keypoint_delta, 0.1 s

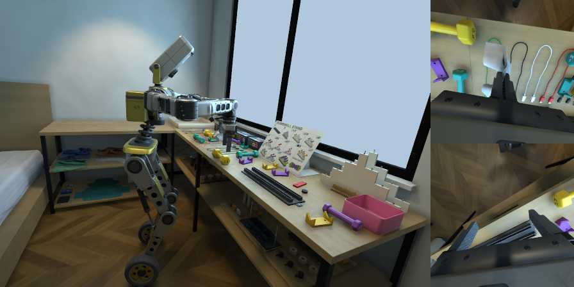R 79 287 1056, 0 100 0, -11 0 99, 110. L 62 313 1544, 0 100 0, -32 0 95, 3. Base. Camera 471, 2 25 97, 100 -8 0

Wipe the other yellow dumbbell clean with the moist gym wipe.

R500500500 L492500552496500504504500497 B500500500
